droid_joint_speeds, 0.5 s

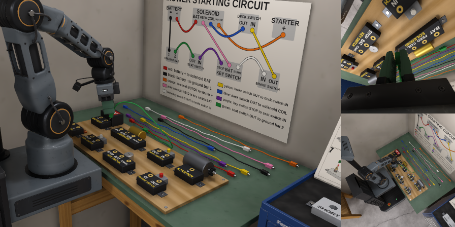R joints -17 -18 143 -8 51 54, 304 53 1016, 11 -8 -99, 53 84 -1, 12. Torso joints 492. Base. Camera -314 -972 1448, 62 70 -35, 76 -65 4

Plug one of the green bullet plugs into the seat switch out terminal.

[-0.95, 0.25, -0.13, -0.54, 0.30, 2.03, 1.00, 0.000, 0.000, 0.000, 0.000]
